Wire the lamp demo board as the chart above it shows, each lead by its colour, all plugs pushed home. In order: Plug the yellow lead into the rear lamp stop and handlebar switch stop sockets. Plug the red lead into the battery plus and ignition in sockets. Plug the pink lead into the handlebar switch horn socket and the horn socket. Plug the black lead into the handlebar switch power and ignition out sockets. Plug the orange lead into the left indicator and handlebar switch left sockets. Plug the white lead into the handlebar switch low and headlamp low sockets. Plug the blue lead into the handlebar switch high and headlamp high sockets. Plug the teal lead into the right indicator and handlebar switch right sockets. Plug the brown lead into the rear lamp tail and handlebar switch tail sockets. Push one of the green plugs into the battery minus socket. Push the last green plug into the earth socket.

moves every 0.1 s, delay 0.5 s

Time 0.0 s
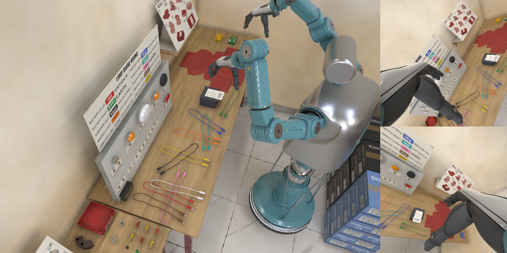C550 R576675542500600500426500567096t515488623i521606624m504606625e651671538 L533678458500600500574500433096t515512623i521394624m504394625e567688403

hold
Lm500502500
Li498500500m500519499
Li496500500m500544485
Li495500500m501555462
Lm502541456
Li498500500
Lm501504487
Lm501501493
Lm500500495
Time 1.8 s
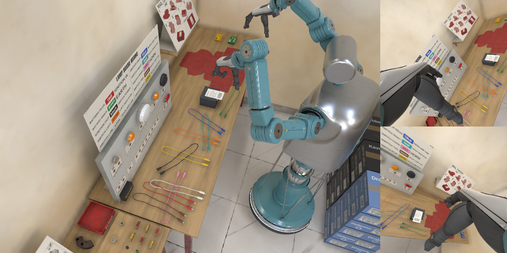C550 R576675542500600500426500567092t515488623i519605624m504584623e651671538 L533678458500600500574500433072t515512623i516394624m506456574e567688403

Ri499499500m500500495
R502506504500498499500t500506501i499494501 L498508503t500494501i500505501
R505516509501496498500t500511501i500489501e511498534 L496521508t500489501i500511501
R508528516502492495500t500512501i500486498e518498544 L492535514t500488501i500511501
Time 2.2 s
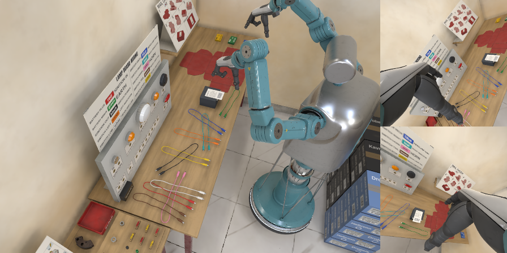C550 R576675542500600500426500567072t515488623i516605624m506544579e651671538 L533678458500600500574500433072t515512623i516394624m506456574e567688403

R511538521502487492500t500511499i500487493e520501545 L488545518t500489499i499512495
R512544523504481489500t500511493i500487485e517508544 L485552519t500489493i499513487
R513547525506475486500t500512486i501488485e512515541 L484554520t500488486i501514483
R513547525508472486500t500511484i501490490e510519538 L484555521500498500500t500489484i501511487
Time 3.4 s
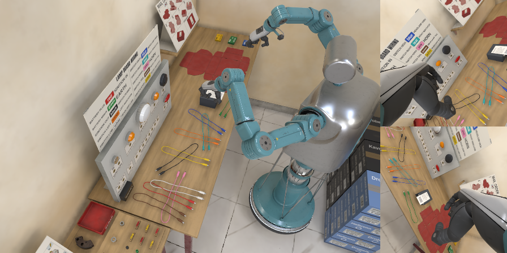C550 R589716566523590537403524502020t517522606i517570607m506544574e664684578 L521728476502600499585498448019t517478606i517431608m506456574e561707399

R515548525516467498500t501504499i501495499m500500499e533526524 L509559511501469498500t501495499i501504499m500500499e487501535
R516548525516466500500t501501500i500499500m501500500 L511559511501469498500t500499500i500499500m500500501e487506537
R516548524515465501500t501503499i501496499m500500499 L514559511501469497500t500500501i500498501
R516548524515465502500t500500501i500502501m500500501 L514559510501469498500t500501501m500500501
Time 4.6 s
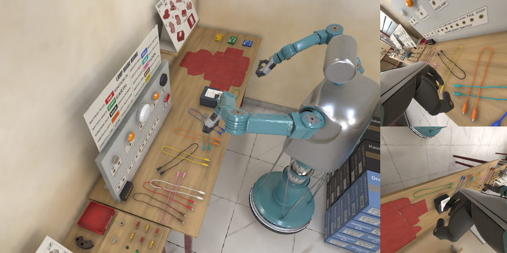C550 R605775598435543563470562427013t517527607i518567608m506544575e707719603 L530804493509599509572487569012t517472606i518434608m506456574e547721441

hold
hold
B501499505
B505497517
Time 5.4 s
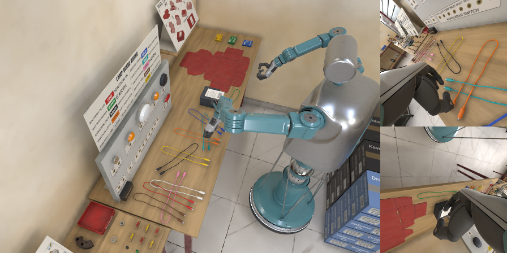C550 R606781601426538556478564427013t517527607i518567608m506544575e710722603 L530812495509599511565486575012t517472606i518434608m506456574e548726445

B519489566
B519489563
B517489557
L500500500 B513491547
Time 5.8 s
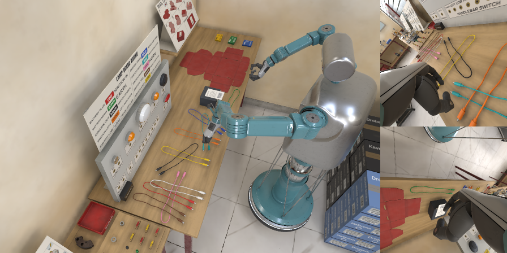C550 R587781597420538545488564424013t517527607i518567608m506544575e690722614 L526812482508599512554486583012t517472606i518434608m506456574e551726435

B509494534
B505497518
hold
hold
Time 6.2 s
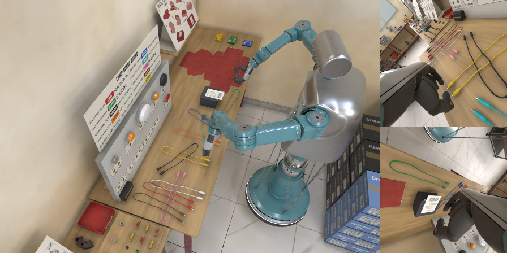C550 R561781587412539529503564424013t517527607i518567608m506544575e659722624 L524812462505599513537486592012t517472606i518434608m506456574e558726421

hold
R500500500
hold
hold
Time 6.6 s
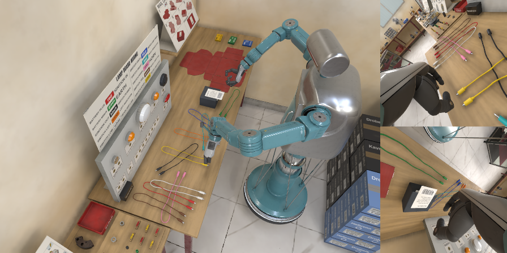C550 R553781582411539523508564424013t517527607i518567608m506544575e648722626 L524812455504599514531486594012t517472606i518434608m506456574e561726416

hold
L499511500
L497522499
L497530498500499500500
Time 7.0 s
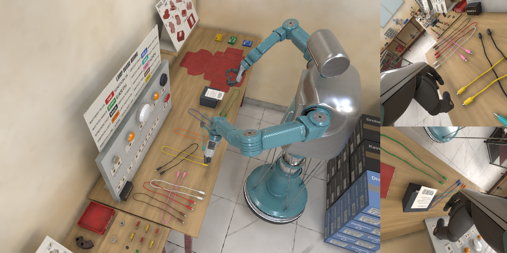C550 R553781582411538523508564424013t517527607i518567608m506544575e649722625 L525812455504599514531486594012t517472606i518434608m506456574e561726417

L496533499
L497531499
L498527499
L500521500e499510510
L500515500e499506508
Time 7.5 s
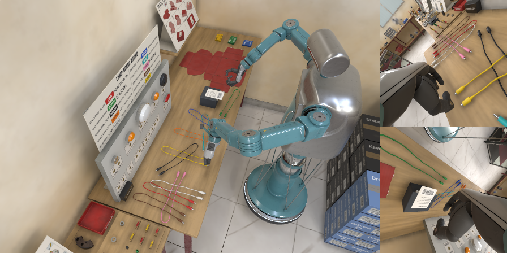C550 R553781582411538523508564424013t517527607i518567608m506544575e649722625 L524818455504599514531486594012t517472606i518434608m506456574e560731419

L500507500e500504503
hold
hold
Li499499501
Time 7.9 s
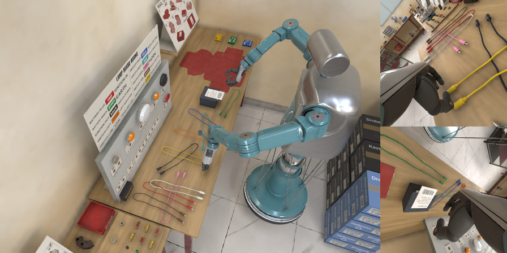C550 R553781582411538523508564424013t517527607i518567608m506544575e649722625 L523831454504599514530486594012t517472606i518434608m506456574e560738423

hold
hold
Lt500496500i500504501
Lt500495500
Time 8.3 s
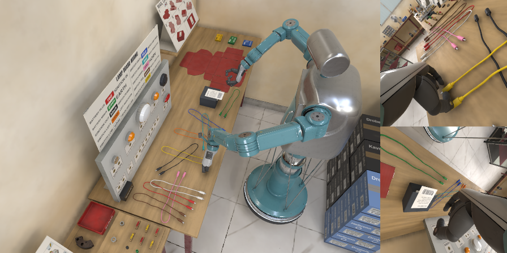C550 R554781582411538523508564424013t517527607i518567608m506544575e649722625 L523834454504599514530486594012t517472606i518434607m506456574e560738424

Li500505500
Li501505500
Lt500498500i501505500
Li501505500
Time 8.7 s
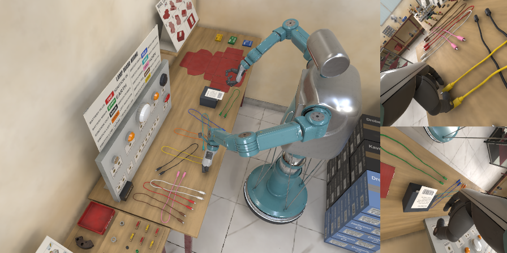C550 R554781582411538523508564424013t517527607i518567608m506544575e649722625 L523834454504599514530486594012t517472606i517434607m506457574e560738424

Lt500498500i500505500
Lt500501500i499500500
Lt500498499i500502499m500500499
Lt501495497i501504497m500500497
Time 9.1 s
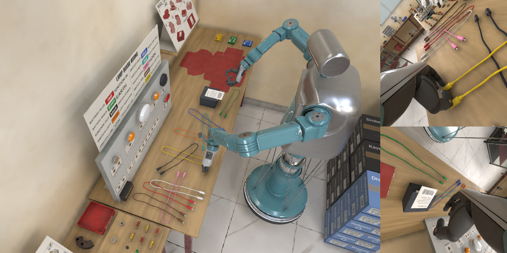C550 R554781582411538523508564424013t517527607i518567608m506544575e649722625 L523834454504599514530486594004t518467606i518440608m506457574e560738424

L500498500t501493496i501505497
L500490500m500500497
L500481500t500493498i501507497m500500497
L500477501499502500500m500500497
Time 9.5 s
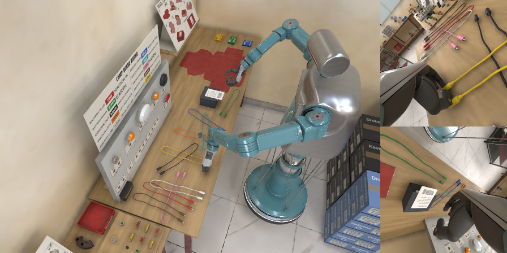C550 R553781582411538523508564424013t517527607i518567608m506544575e649722625 L523834454504599514530486594002t518467607i519444608m506457574e560738424

L500477503499507500500m500500497
L500476504499515500500t500494497m500500497
L502476507499524500500e501480489
L503475511499532501500m500500497e502478488
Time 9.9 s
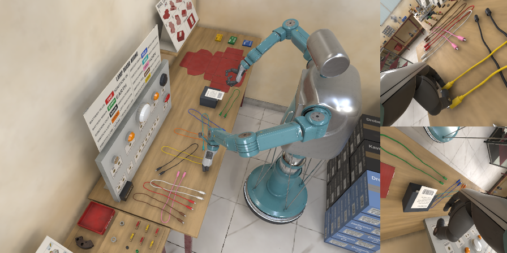C550 R553781582411538523508564424013t517527607i518567608m506544575e649722625 L523831454504599514530486594000t518465605i519444607m506456571e560736422

R500500495 L504475515498537501500
R499499482 L506477518498540501500e506490482
R497499466 L506480521499541501500m500499498
R496499453 L506481523500540502500
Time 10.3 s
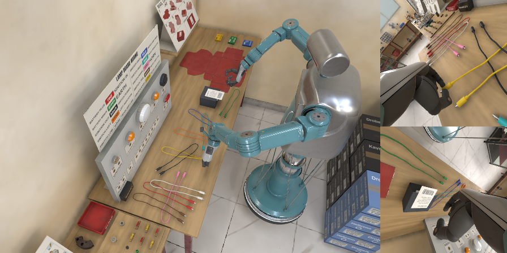C550 R553781582411538523508564424013t517527607i518567608m506544575e649722626 L523821456506599512545487588000t518465606i518444608m507456567e560729418

R496499445500498502500 L507481524500540502500
R496498441500495505500 L508482525500541502500e505486490
R496498439501493507500 L508482525500541502500e506493488
R496499439501490509500 L507482524501540501500e507497486
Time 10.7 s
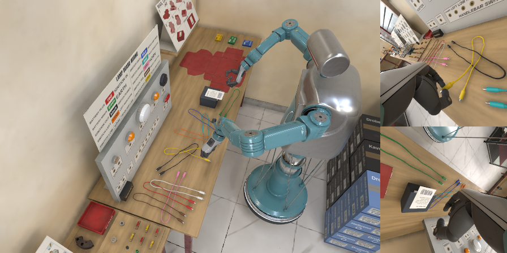C550 R553781577411538523508564424013t517527607i518567608m506544575e644723624 L526810462509599505586490551000t518465606i518444608m507456565e562723411

R496499439501489510500 L507483522501541501500e506493490
R496499440500488511500 L507484521501541502500i502508495e504487495
R497498441500488511500 L506486520502540501500e503494495
R497499444500489510500 L505489517502538500500
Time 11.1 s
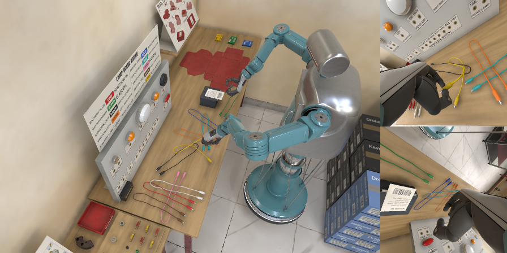C550 R551780553408534519509565425013t517527607i518567608m506544575e629729616 L528802473507600499599493492001t518465606i518444608m507455563e565719406

R496499446501489509500 L504490514502535501500
R497499449501489509500 L503489513502532501500
R498499453500489509500 L504491512502529501500
R498500462500491507500 L503493510502521500500
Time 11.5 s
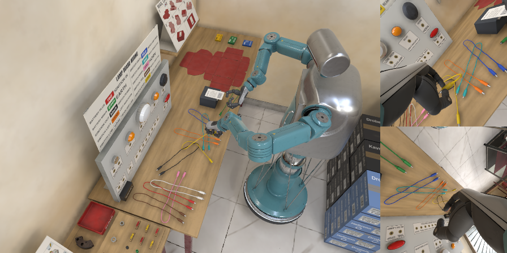C550 R549779526402520504511567427013t517527607i518567608m506544575e616737603 L531795482503600497577495437001t518465606i519444608m507455563e567716404

R499500474500494505500 L503495507501513500500
R500500486500496503500 L502497504500507500500
L501499502
R500500500
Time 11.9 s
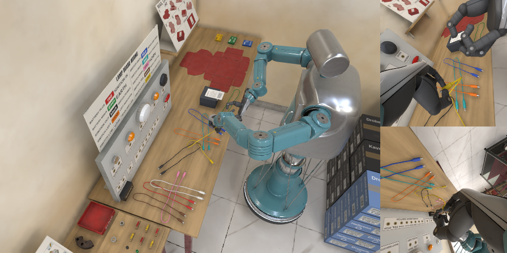C550 R548778503401506488513570429013t517527607i518567608m506544575e608743590 L533790489501600498537498407000t518465606i519444608m507455563e566714406

hold
hold
hold
hold
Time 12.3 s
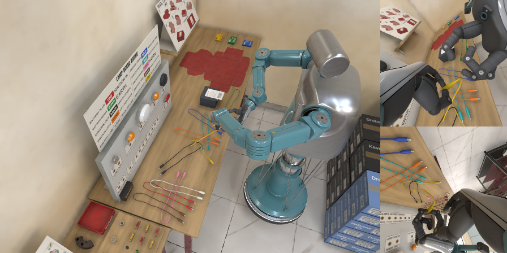C550 R547778492402500480514571431013t517527607i518567608m506544575e606745585 L534789491500600500520500402000t518465606i519444608m507455563e565716407

hold
R492509499500501502500
R484517498499502503500
R481519497499503504500
R480516497499503504500
R482511497500502503500
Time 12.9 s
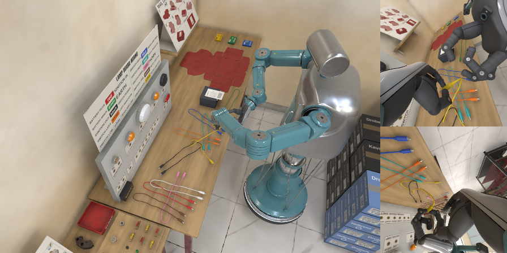C550 R547778493402500480514571431013t517527607i518567608m506544575e606745585 L534789491501600499520499402000t518465606i519444608m507455563e565716407

R486505498
R492501499
hold
R500500500
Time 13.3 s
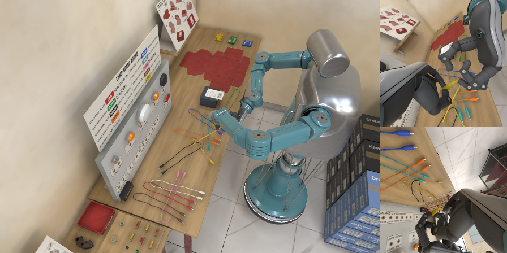C550 R541784492402495483508570430013t517527607i518567608m506544575e607753581 L534789491501600499520499402000t518465606i519444608m507455563e565716407

hold
hold
Rt500505500i500495500
hold
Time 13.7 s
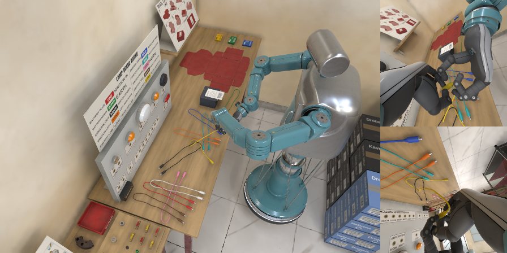C550 R536786491401493484506571430013t517527607i518567608m506544575e606754579 L534789491500600499520499402000t518465606i519444608m507455563e565716407

Ri500494500
Ri500494500
Rt500501500i501494500
Rt500502499i500497499
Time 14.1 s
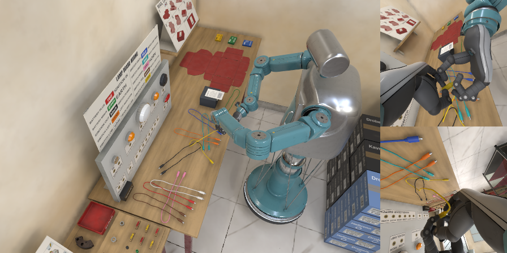C550 R536786491401493484506571430012t517528607i518566608m506544575e606754579 L534789491500600499520499402001t518465606i519444608m507455563e565716407

Rt500503499i500500499
Rt500503500
Rt500503500
Rt501504498i501493497m500500499
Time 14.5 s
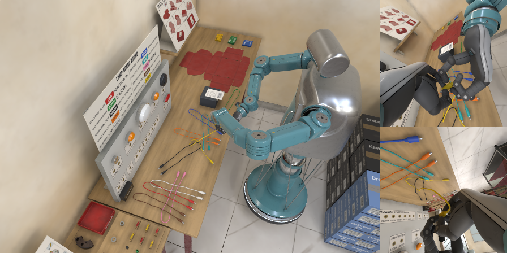C550 R536786491401493484506571430004t517532607i518559609m506544575e606754579 L534789491500600500520499402000t518465606i519444608m507455563e565716407

Rt502510493i503486492m500500497
Rt502516489i504481488
Rt502516490m500500497
Rt502517490i503481488m500500497
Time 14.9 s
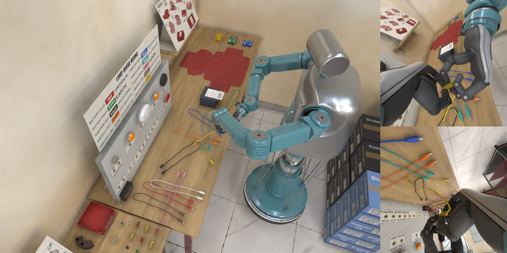C550 R536786491401493484506571430002t517535607i518560608m506544575e606754578 L534789491500600499520499402000t518465606i520444608m507455563e565716407

Rm500500497 Lt501495498
Rm500500497
Rt502517489m500500497
Lt500497499i500505497
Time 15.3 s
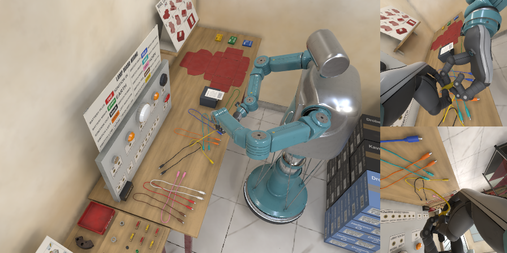C550 R536786491401493484506571430000t518536606i519558608m506544572e606754578 L534789492500600500520499402000t518465606i520444608m507455563e565716407

Rm500500497 Lt500499500i500501500
Lt500501500i500499500
Ri504481487m500500497 Lt500502500i501498500
Lt500503500
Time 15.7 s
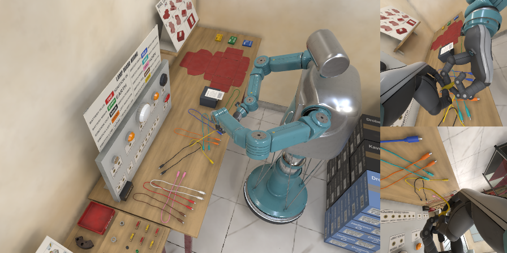C550 R536786491401493484506571430000t518536606i519558608m506544567e606754578 L534789492500600499520499402000t518465606i520444608m507455563e565716407

Lt500503500i500498500
Rm500501499 Lt500507501i499491500m500501503
Lt499504500i498490499m500501507
Li498494499m500502507
Li499499500m500500506
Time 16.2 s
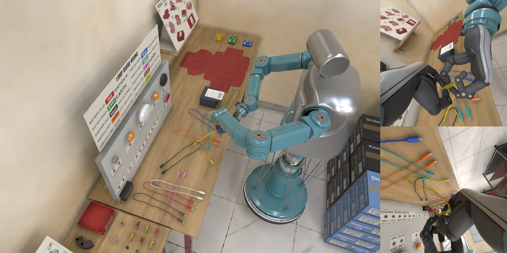C550 R536786491401493484506571430000t518536606i518558608m506544564e606754579 L534789491500600499520499402003t518466606i520442608m507455563e565716407

Lm500500505
L500499500i500501500
L500494499
L499481498
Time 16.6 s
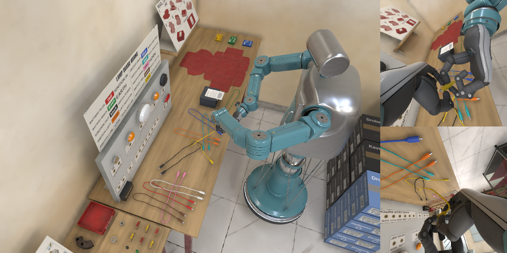C550 R536786491401493484506571430000t518536606i518558609m506545563e606754579 L534789491501600499520499402012t518472606i518433608m507457568e565716407

R505500501 L496472493500498500500
R517501504 L493476482500495500500e510490484
R520501513e506502506 L491491473500488500500e513492480
R506498530500503498500e508493525 L494512472500476500500e513498480
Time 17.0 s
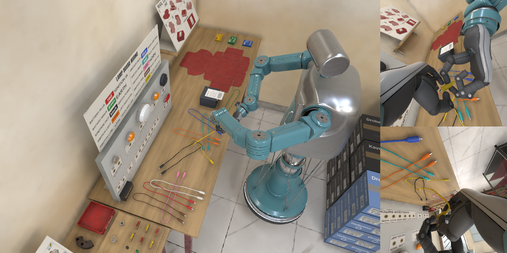C550 R536786491401493484506571430000t518536606i518558609m506545563e606754579 L534788491501600499520499402012t517472606i518434608m507457574e565716406

R489496543500505497500e507487529 L499528476500468499500e511512481
R479494544500506497500 L502531482500465500500e509526483
R477494539500506497500 L503530484500464500500e506528487
R479494534500505497500 L503531482500462501500e502526496
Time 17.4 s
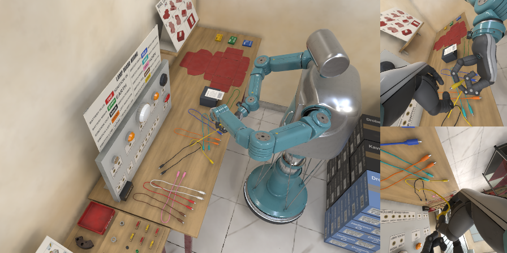C550 R540786492401493484506571430000t518536606i518558609m506545563e609754582 L532779486500600500526500403012t517472606i518434608m507457574e569712400

R481496531500505498500 L502534482500459501500
R487496520500504499500 L502534481500457501500
L503535480500456501500
R500500501 L502533479500456501500e490522518
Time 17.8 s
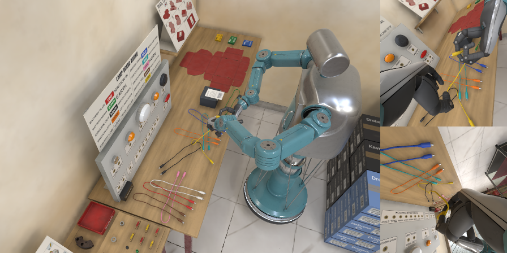C550 R535784510400497492504571429000t518536606i518558609m506545563e611747592 L532790476501600499566499425012t517472606i518434608m507457574e573720393

L501531480500456500500e489520521
L500527482500459500500e490519522
L500522484499463500500e492518521
L501517487499473500500e495514515
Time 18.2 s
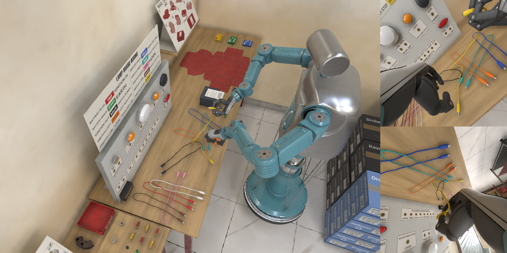C550 R529783520400500498502570429000t518536606i518558609m506545563e612744595 L533804468501600500597499477012t517472606i518434608m507457574e571731396

L501513491499484500500
L500508495
L500503498500498500500
hold
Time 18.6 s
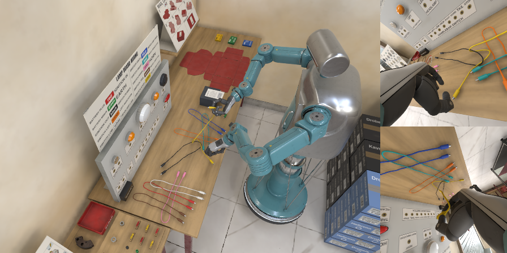C550 R529783521400500498501570429000t518536606i518558609m506545563e612744595 L533817460500600501592500538012t517472606i518434608m507457574e568739404

hold
L497510502
L494520503
L495524504
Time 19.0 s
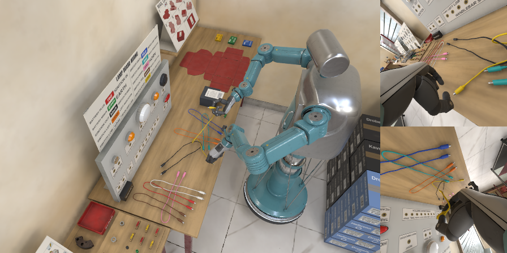C550 R529783520400500498501570429000t518536606i518558609m506545563e612744595 L533821456500600500582500557012t517472606i518434608m507457574e567742406

L496523503
L498520502
L499515500
L500508500
